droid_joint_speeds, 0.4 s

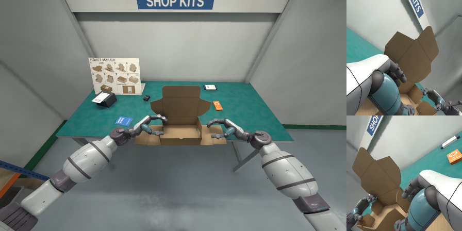R joints 18 41 -6 99 117 -49 -3, 596 -237 869, -11 96 -26, 99 12 4, 61, tips 21 17 153, 30 98 155, 6 99 154. L joints 34 44 -36 101 138 -31 -20, 605 62 893, -19 -97 -15, -96 21 -17, 62, tips 21 -16 153, 30 -99 154, 6 -99 155. Torso joints 489. Base. Head 0 48. Camera 188 0 1453, 67 0 -74, 0 -100 0

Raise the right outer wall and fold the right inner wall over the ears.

[-0.06, -0.11, 0.34, -0.11, 0.14, -0.33, -0.79, 0.60, 0.002, 0.018, 0.000, 0.000, -0.012, 0.000, 0.000, -0.003, -0.001, 0.00, 0.00, 0.00, 0.00, 0.00, 0.00, 0.00, 0.40, 0.000, 0.000, 0.000, 0.000, 0.000, 0.000, 0.000, 0.002, -0.003, 0.000, 0.000, 0.000, 0.000, 0.00, 0.00]
